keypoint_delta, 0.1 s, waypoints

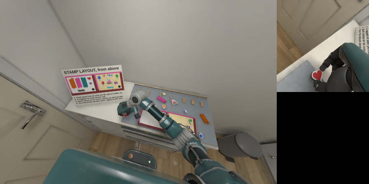R -102 646 262, 0 100 1, -99 0 -12, 11, tips 15 28 124, 15 64 125, 6 45 63, -10 41 56, -22 42 51. Base. Head 14 54. Camera 696, 0 81 59, 100 0 0

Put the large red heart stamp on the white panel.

R505490502489501496510501499t501508499i501492498m500500500r499502499l501499500 B500499500 E503499
